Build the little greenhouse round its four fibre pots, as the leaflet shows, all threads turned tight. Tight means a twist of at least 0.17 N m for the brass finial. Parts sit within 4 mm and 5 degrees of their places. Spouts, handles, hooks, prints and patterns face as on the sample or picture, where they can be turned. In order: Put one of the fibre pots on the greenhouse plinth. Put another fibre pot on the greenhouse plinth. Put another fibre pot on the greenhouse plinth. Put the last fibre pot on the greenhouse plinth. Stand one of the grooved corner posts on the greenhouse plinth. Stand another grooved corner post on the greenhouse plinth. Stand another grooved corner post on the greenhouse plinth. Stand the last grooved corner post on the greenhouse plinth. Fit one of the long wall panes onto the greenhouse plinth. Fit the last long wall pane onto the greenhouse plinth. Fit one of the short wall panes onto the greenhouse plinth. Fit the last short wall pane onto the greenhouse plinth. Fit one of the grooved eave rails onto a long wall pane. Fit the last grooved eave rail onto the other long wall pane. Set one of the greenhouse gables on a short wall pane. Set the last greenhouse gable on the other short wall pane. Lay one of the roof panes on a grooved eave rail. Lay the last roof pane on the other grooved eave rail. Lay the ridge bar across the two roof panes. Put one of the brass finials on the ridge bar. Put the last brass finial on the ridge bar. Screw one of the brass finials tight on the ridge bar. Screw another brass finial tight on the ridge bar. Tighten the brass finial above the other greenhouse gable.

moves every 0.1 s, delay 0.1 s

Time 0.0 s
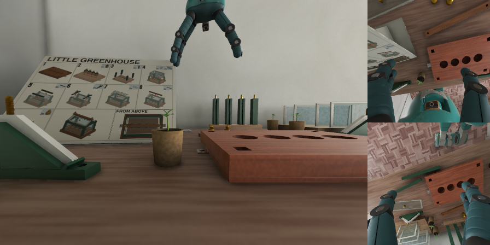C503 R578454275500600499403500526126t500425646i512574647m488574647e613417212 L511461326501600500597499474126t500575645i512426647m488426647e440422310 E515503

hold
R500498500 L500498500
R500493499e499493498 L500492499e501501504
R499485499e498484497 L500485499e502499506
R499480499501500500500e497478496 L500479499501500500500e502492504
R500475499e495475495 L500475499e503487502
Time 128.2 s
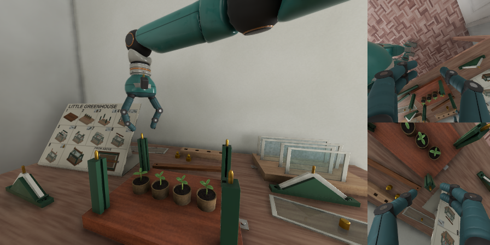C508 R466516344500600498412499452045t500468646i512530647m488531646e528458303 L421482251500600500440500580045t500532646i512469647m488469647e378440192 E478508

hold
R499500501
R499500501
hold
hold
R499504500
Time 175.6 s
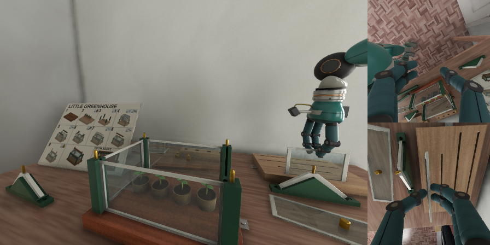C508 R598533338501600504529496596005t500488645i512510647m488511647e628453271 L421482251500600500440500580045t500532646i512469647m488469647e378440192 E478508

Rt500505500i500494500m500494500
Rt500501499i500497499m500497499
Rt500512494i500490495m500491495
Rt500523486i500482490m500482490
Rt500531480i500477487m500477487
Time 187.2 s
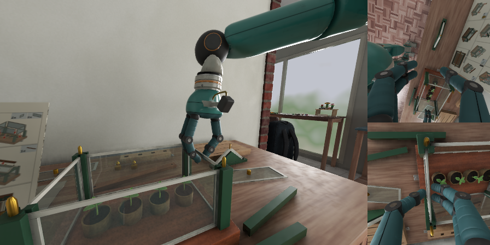C508 R508528318491599494408490462009t500486645i512513647m488512646e585453305 L421482251500600500440500580045t500532646i512469647m488469647e378440192 E478508

R500498500
R500493500
R501483500500501500500
R502473499500503500500
R508470499500508499500t500492500i500508500m500508500
R516476498500515499500t500490500i500510500m500510500
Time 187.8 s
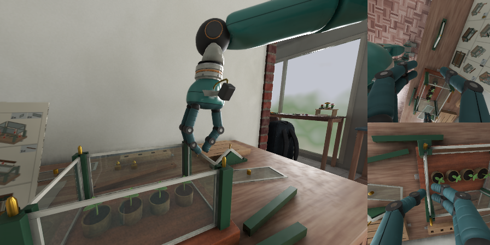C508 R509521318491599495407490464009t500486646i512513647m488513647e586450304 L421482251500600500440500580045t500532646i512469647m488469647e378440192 E478508

R527491498501524498500
R537510497500533497500e529495485
R542525497500538497500
R543535496500539497500
R544539496499540497500
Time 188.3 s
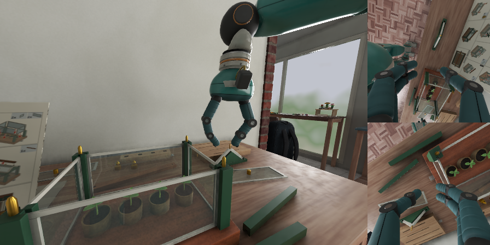C508 R527522316495600500402495520029t500476646i512522647m488523647e602448295 L421482251500600500440500580045t500532646i512469647m488469647e378440192 E478508

R544541497499540497500
R541539497499537498500
R536535497499533498500
R529527498499527498500
R519518499499518499500
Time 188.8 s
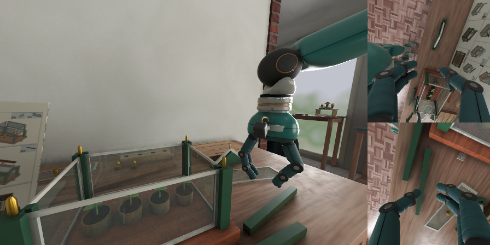C508 R549543314500600500437500578029t500476646i512523647m488523647e614455289 L421482251500600500440500580045t500532646i512469647m488469647e378440192 E478508

R511510499500510499500
R504504500500504500500
hold
hold
R500500500
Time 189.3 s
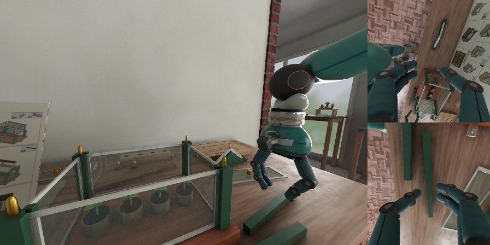C508 R553546314500600499448501585029t500476646i512523647m488523647e615456288 L421482251500600500440500580045t500532646i512469647m488469647e378440192 E478508

R500503500
R499507500
R499513500e493500506
R499520500e492503508
R499520500t500503499i500498500m500499500e494508507
R500515499t500507498i500496499m500496499
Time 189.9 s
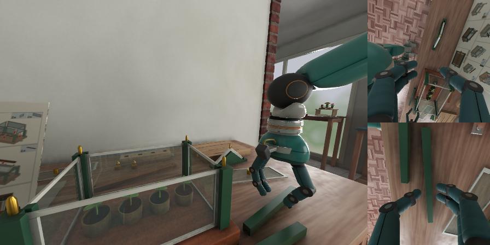C508 R552552314500600499448501585029t500476646i512523647m488523647e613456290 L421482251500600500440500580045t500532646i512469647m488469647e378440192 E478508

R500508500t500503500i500498500m500498500
Rt500505499i500496499m500495499
Rt500498501i500500501m500500501
R500500500t500503500i500497500m500497500
Rt500503501i500496501m500496501
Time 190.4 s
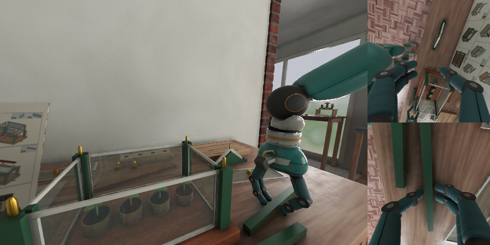C508 R552557314500600499448501585021t500481645i512519647m488519647e612459291 L421482251500600500440500580045t500532646i512469647m488469647e378440192 E478508

Ri500495500m500495500
Rt500504500i500495500m500495500
Rt500505500i500494500m500494500
Rt500501500i500497500
Rt500511495i500491496m500492496
Rt500523488i500483492m500483492
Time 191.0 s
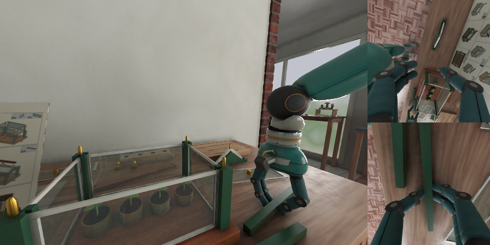C508 R552557314500600499448501585012t500485646i512514648m488514648e612459291 L421482251500600500440500580045t500532646i512469647m488469647e378440192 E478508

Rt500532480i500476487m500477487
Rt500530482i500477488m500477488
Rt500530482i500476488m500476488
hold
Rt500529483
R500499500
R500494500
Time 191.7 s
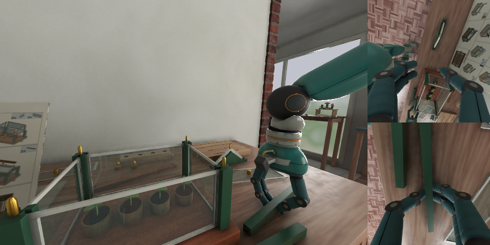C508 R552557314500600499448501585008t500487645i512513646m488513646e612459291 L421482251500600500440500580045t500532646i512469647m488469647e378440192 E478508

R499486500
R498472500
R496458500
R494446500
R493440500
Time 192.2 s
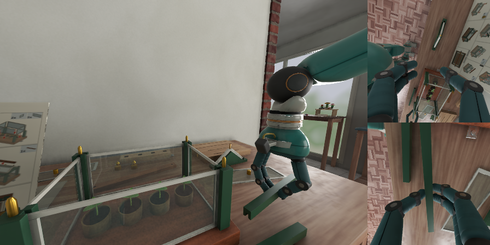C508 R552545314500600499448500585008t500487645i512513646m488513646e615455288 L421482251500600500440500580045t500532646i512469647m488469647e378440192 E478508

R492438500
R490440500499501500500e498483495
R483445502e490482502
R475454503500501500500e483484509
R462468505500502500500e470486519
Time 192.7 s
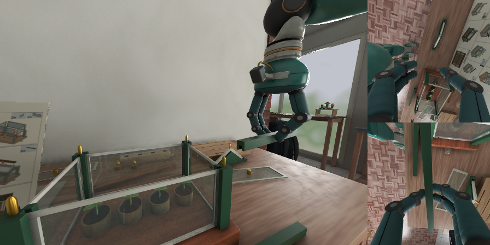C508 R546512315500600499449501586008t500487645i512513646m488513646e614445285 L421482251500600500440500580045t500532646i512469647m488469647e378440192 E478508

R451482506501503500500e461488525
R443493507501503501500e453491527
R438498508501503501500e447493526
R437501508501503501500e443495523
R438502508501503501500e442498519
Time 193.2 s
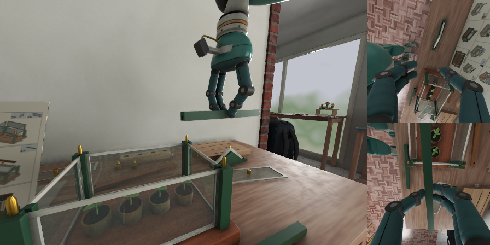C508 R519503318500600500453499588008t500487645i512513646m488513646e591439297 L421481251500600500440500580045t500532646i512469647m488469647e378440192 E478508

R438501508501504501500e441500514
R438500508502504501500e441501509
R441502507502503501500e443503504
R446507506501502501500e446507502
R458512505501502501500
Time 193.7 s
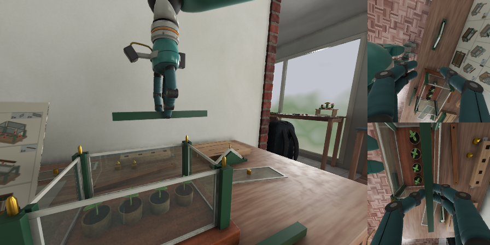C508 R485504322499600502459498591008t500487645i512513646m488513646e558439304 L421482251500600500440500580045t500532646i512469647m488469647e378440192 E478508

R471521504
R486525503
R496528502501500500500
R500523501
R500514500
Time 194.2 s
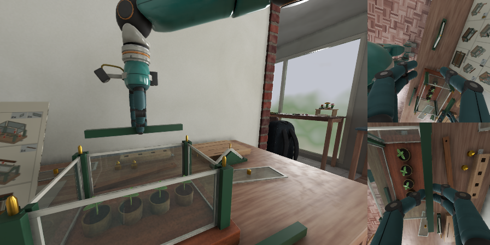C508 R471515324499600503461497592008t500487645i512513646m488513646e544446305 L421481251500600500440500580045t500532646i512469647m488469647e378440192 E478508

R500506500
hold
hold
R501500500
hold
R500501500
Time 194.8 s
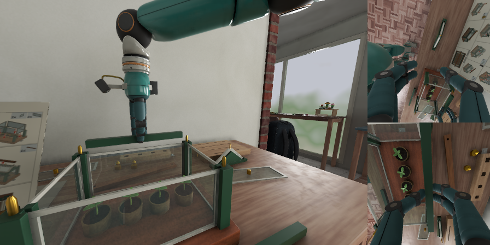C508 R471519324499600503461497592008t500487645i512513646m488513646e544448306 L421481251500600500440500580045t500532646i512469647m488469647e378440192 E478508

R500502500500501501500
R501505500
R501507501
R501508501500501500500
R500508501
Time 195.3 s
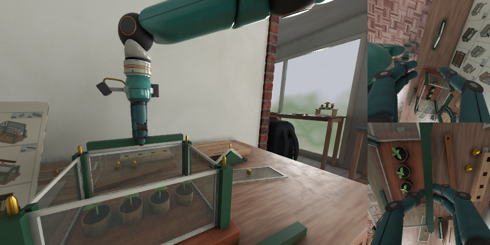C508 R471521324498600503462496592008t500487645i512513646m488513646e545449306 L421481251500600500440500580045t500532646i512469647m488469647e378440192 E478508

R500508500
R500508500i500475487
R501506499
R500503499
R500502500e500497499
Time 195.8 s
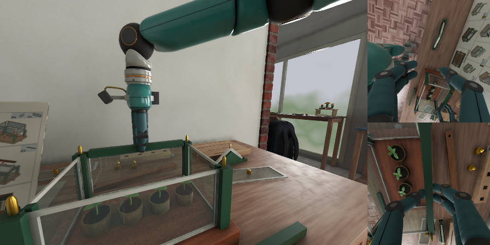C508 R472525324498600503462497593008t500487645i512513646m488513646e545451307 L421481251500600500440500580045t500532646i512469647m488469647e378440192 E478508

R500501500500499500500
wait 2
Rt500522489i500481491m500481491
Rt500508497i500493498m500493498
Rt500499500i500501500m500501500
Rt500498500i500502500m500502500
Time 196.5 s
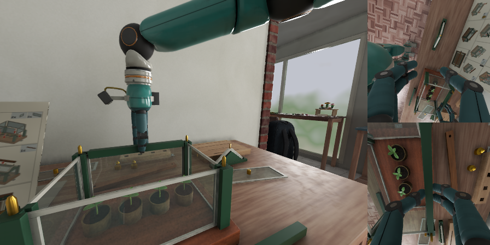C508 R472525324498600503461496592010t500486645i512513647m488513647e545450307 L421481251500600500440500580045t500532646i512469647m488469647e378440192 E478508

Rt500497500i500503500m500503500
hold
Rm500502500
R500500500t500499500i500502500
Rt500499500
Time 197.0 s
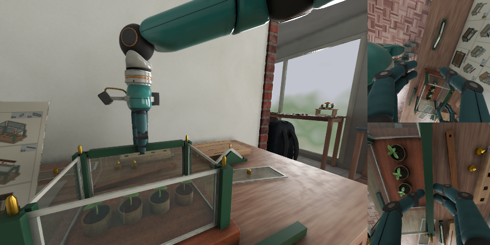C508 R472525324498600503461497592017t500483645i512517647m488517647e545450307 L421481251500600500440500580045t500532646i512469647m488469647e378440192 E478508

Rt500498500m500501500
hold
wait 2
R500495500
R500487499
R502476499
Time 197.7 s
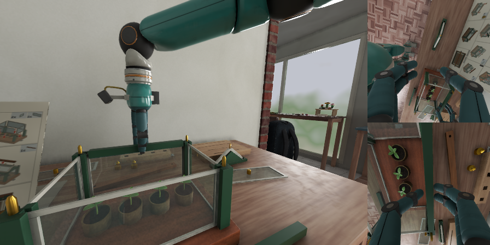C508 R472524324498600503461497592020t500481645i512518647m488518647e545450307 L421481251500600500440500580045t500532646i512469647m488469647e378440192 E478508

R506468497t500496501i500504500m500505500
R515468491
R527475486499501500500t500496500i500504500
R540485480e541483496
R549494476499500499500e549486495
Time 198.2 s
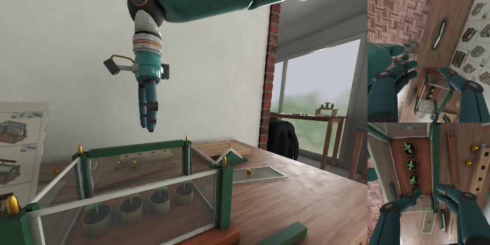C508 R481509319498600503462497592028t500477646i512522647m488522647e553442305 L421481251500600500440500580045t500532646i512469647m488469647e378440192 E478508

R553499473498500499500e551491493
R555503472
R554500473498500499500
R554502473
R552505473498501499500
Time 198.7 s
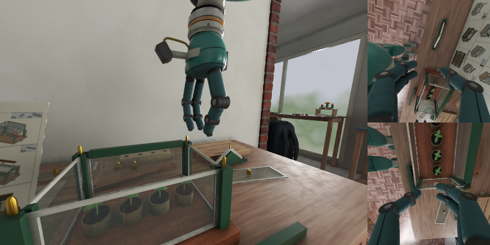C508 R513509303499600501462499592029t500476645i512523647m488523647e588438298 L421482251500600500440500580045t500532646i512469647m488469647e378440192 E478508

R549510475
R539523481
R529536486499500499500e522511491
R518548492
R510555496
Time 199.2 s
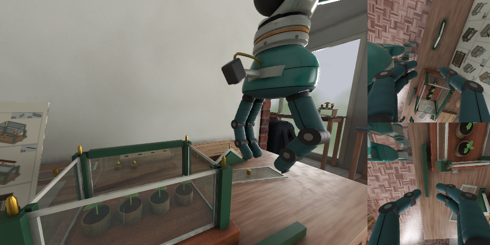C508 R532524293499600499463500593029t500476645i512523647m488523647e605444292 L421481251500600500440500580045t500532646i512469647m488469647e378440192 E478508

R507555497500500499500
R505548498
R503534499
R502521500500500500500
R501509500
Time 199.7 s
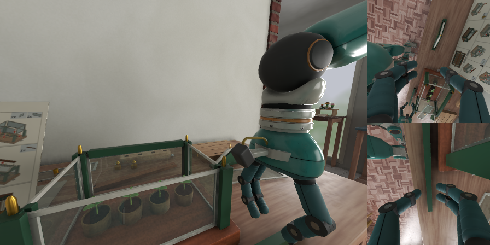C508 R535545292500600499463501593029t500476645i512523647m488523647e602453297 L421481251500600500440500580045t500532646i512469647m488469647e378440192 E478508

hold
R500500500
hold
R500501500
R500504500
R500509500
R500516500e494505505
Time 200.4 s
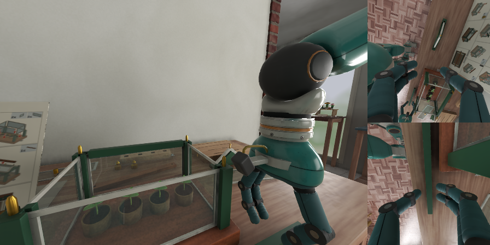C508 R535547292500600499463501593029t500476645i512523647m488523647e602455298 L421481251500600500440500580045t500532646i512469647m488469647e378440192 E478508

R500520500i500499500m500499500
R500517501t500504499i500496499m500497499
R500512500t500502500i500498500m500498500
Rt500504499i500496499m500496499
R500501500t500499500i500500501m500501500
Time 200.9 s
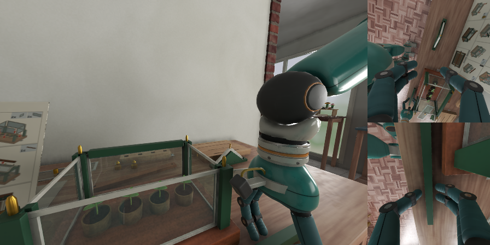C508 R535556292500600499463501593024t500479645i512520646m488521646e599459301 L421481251500600500440500580045t500532646i512469647m488469647e378440192 E478508

Rt500499500i500501500m500501500
Rt500503501i500496500m500496500
Rt500503501i500494500m500496501
Rt500504501i500495500
Rt500505500i500495500m500495500
Rt500505500i500495500m500494500
